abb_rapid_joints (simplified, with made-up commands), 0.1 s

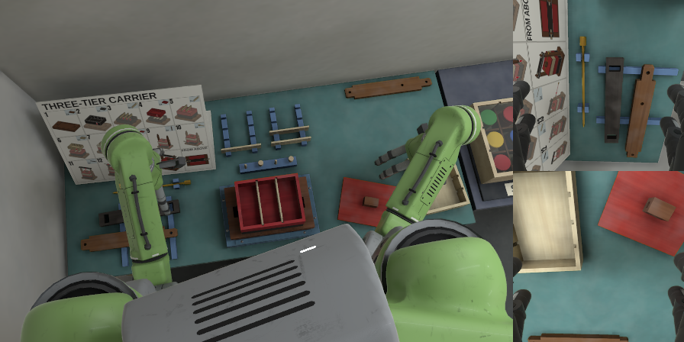R joints 39 -25 58 71 50 -133 -84, 357 -419 133, 0 2 -100, -7 100 2, 126, tips 18 -80 143, 18 79 143, -18 80 144, -18 -79 143. L joints 2 -33 59 87 60 -148 58, 392 209 173, 0 0 -100, -100 0 0, 126, tips 18 74 147, 18 -74 147, -18 -74 147, -18 74 147. Torso joints 830. Base. Camera 94 4 1235, 26 -3 -96, -15 -99 -1
T_ROB_R: MoveAbsJ [39.4,-24.9,58.1,71.4,49.9,-133.0,-84.2], v10, fine, tool0;
T_ROB_R: g_MoveTo 126.1;
T_ROB_R: Set_thumb [18.4,-79.7,143.1];
T_ROB_R: Set_index [18.4,79.1,143.4];
T_ROB_R: Set_middle [-18.4,79.7,143.7];
T_ROB_R: Set_ring [-18.4,-79.0,143.4];
T_ROB_L: MoveAbsJ [2.2,-33.0,59.1,86.7,60.1,-148.0,58.1], v10, fine, tool0;
T_ROB_L: g_MoveTo 126.1;
T_ROB_L: Set_thumb [18.4,74.0,146.6];
T_ROB_L: Set_index [18.4,-74.0,146.6];
T_ROB_L: Set_middle [-18.4,-74.0,146.6];
T_ROB_L: Set_ring [-18.4,74.1,146.6];
Set_torso [830.0];
Set_base [0.0,0.0,0.0];

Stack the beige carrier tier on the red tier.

T_ROB_R: MoveAbsJ [46.6,-20.7,52.3,70.9,46.1,-128.3,-95.2], v300, fine, tool0;
T_ROB_R: Set_thumb [18.5,-79.2,143.4];
T_ROB_R: Set_index [18.4,79.4,143.3];
T_ROB_R: Set_middle [-18.4,79.8,143.5];
T_ROB_R: Set_ring [-18.4,-79.8,143.0];
T_ROB_L: MoveAbsJ [2.1,-33.0,59.1,86.7,60.1,-148.0,58.2], v10, fine, tool0;
T_ROB_L: Set_index [18.4,-74.1,146.5];
T_ROB_L: Set_middle [-18.4,-74.1,146.5];
